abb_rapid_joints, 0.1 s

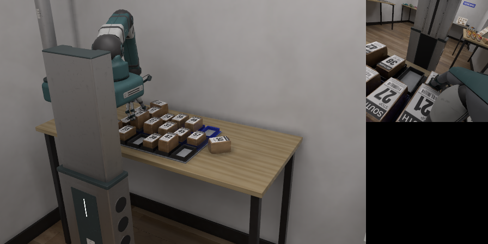R joints -31 75 76 71 -143, 420 181 98, 4 -40 -92, -100 -4 -2, 93, tips 16 -7 124, 21 101 125, 5 100 125. Torso joints 862. Base. Camera -978 -1007 851, 76 50 -40, 54 -84 -3
MoveAbsJ [-31.2,75.1,75.6,71.1,-143.1], vmax, fine, tool0;
g_MoveTo 92.9;
Set_thumb [15.6,-7.1,124.5];
Set_index [21.1,101.4,125.3];
Set_middle [4.6,100.2,125.3];
Set_torso [862.4];
Set_base [0.0,0.0,0.0];

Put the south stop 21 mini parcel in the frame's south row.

MoveAbsJ [-31.0,75.1,75.8,70.4,-143.4], vmax, fine, tool0;
g_MoveTo 77.9;
Set_thumb [16.2,10.1,127.4];
Set_index [20.6,89.8,128.2];
Set_middle [4.4,94.2,125.7];
